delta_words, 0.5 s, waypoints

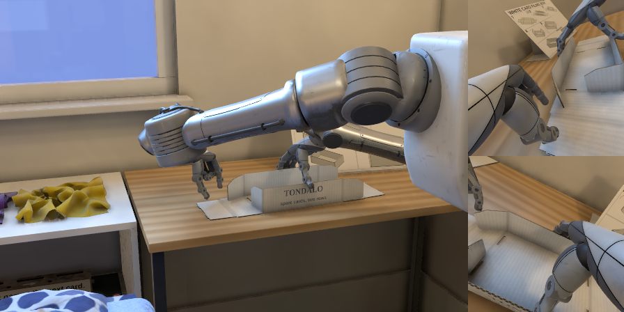R 159 492 1477, -22 96 -16, -33 8 94, 104, tips 6 -35 118, 25 135 119, 7 134 120, -11 136 115. L -63 500 1457, 33 94 3, -55 22 -80, 28, tips 13 -17 134, 16 -77 135, 7 -47 80, -11 -44 71. Base. Camera 1305, 0 27 96, 100 1 0

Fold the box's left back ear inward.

R right 1 down 4 tipaway 1t500503502i499499500m500499501r500499501 L right 16 down 6 away 14 tipaway 3 cw 1 close 10t501491500i500505499m500500500r500500500 B500500500
